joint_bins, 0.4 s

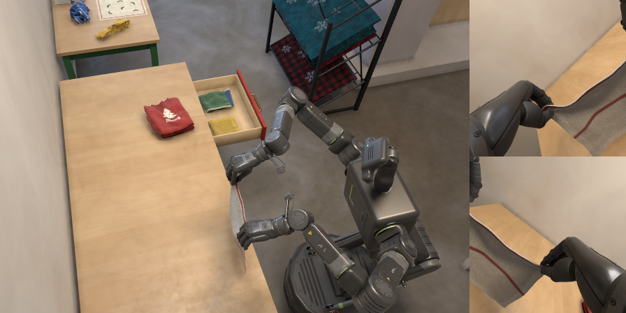R joints 130 43 -93 106 69 -70 61, 582 -137 1077, 31 4 -95, 94 12 31, 0, tips 16 41 125, 22 52 126, 4 50 126, -12 46 120, -27 49 110. L joints 136 37 -102 104 69 -64 67, 591 102 1075, 34 -5 -94, -93 14 -34, 0, tips 16 -44 122, 22 -57 125, 4 -53 124, -12 -50 122, -28 -53 109. Torso joints 174. Base. Camera 834 744 2383, -17 -60 -78, -98 19 6

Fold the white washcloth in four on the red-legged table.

128 128 128 128 128 128 128 0 128 128 128 128 128 128 128 128 128 128 128 128 128 128 128 128 128 128 128 128 128 128 0 128 128 128 128 128 128 128 128 128 128 128 128 128 128 128 128 152 128 83
